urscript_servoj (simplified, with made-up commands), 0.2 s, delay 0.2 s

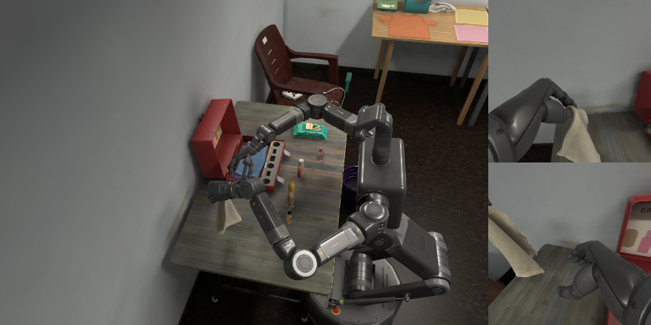R joints 95 39 -92 90 90 -29 60, 603 -22 941, -10 74 -67, 99 13 0, 63, tips 15 8 125, 21 86 126, 4 86 126, -13 86 121, -27 88 109. L joints 92 49 -59 96 60 -68 67, 639 211 1088, 32 -44 -84, -94 -26 -23, 0, tips 15 -40 125, 22 -51 126, 8 -51 126, -13 -47 122, -28 -49 109. Torso joints 214. Base. Camera 248 1167 2257, 19 -68 -71, -97 -23 -4
right: servoj([1.6538, 0.6751, -1.5988, 1.5668, 1.5697, -0.5079, 1.0390])
right: rq_move(87)
right: set_thumb([0.015, 0.008, 0.125])
right: set_index([0.021, 0.086, 0.126])
right: set_middle([0.004, 0.086, 0.126])
right: set_ring([-0.013, 0.086, 0.121])
right: set_little([-0.027, 0.088, 0.109])
left: servoj([1.6076, 0.8552, -1.0218, 1.6716, 1.0451, -1.1808, 1.1686])
left: rq_move(255)
left: set_thumb([0.015, -0.040, 0.125])
left: set_index([0.022, -0.051, 0.126])
left: set_middle([0.008, -0.051, 0.126])
left: set_ring([-0.013, -0.047, 0.122])
left: set_little([-0.028, -0.049, 0.109])
set_torso([0.214])
set_base([0.000, 0.000, 0.0000])

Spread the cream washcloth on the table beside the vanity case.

right: servoj([1.6478, 0.6430, -1.6009, 1.5504, 1.5392, -0.4920, 1.0789])
right: rq_move(138)
right: set_thumb([0.015, 0.018, 0.125])
right: set_index([0.021, 0.076, 0.126])
right: set_middle([0.004, 0.075, 0.126])
right: set_ring([-0.013, 0.076, 0.121])
right: set_little([-0.027, 0.077, 0.109])
left: servoj([1.6025, 0.8599, -1.0114, 1.6581, 1.0910, -1.1601, 1.1095])
left: rq_move(254)
left: set_thumb([0.021, -0.086, 0.098])
left: set_index([0.018, -0.024, 0.112])
left: set_middle([0.005, -0.039, 0.119])
